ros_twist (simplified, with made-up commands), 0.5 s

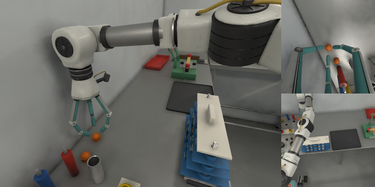R 776 -275 50, 2 0 -100, -70 71 -1, 38, tips 0 -26 199, 22 13 199, -22 13 200. Base. Camera 474 -6 414, 35 -78 -52, -92 -40 -2

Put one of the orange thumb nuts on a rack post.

twist: {linear: {x: 0.001, y: 0.003, z: -0.025}, angular: {x: 0.00, y: 0.00, z: 0.00}}
gripper: {position: 0.038}
thumb: {thumb_x: 0.000, thumb_y: 0.000, thumb_z: 0.000}
index: {index_x: 0.000, index_y: 0.000, index_z: 0.000}
middle: {middle_x: 0.000, middle_y: 0.000, middle_z: 0.000}
cmd_vel: {linear: {x: 0.000, y: 0.000}, angular: {z: 0.000}}
